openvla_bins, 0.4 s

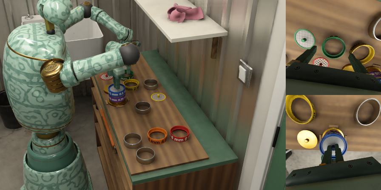R -137 -47 1845, 1 84 54, 53 45 -72, 12. L -100 -164 2078, 0 84 55, 30 52 -80, 104. Base. Camera 1076, 0 -84 -55

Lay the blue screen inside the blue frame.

128 132 131 128 128 128 0 128 128 128 128 128 128 241 128 128 128
